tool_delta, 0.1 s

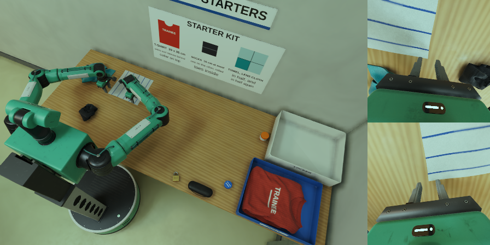R -324 1417 964, -2 100 1, 39 0 92, 37. L -529 1417 1052, 1 100 0, -40 0 -92, 35. Base. Camera 2303, 2 88 48, 100 -3 0

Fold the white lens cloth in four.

R498505527500500500500 L498494528 B500500500
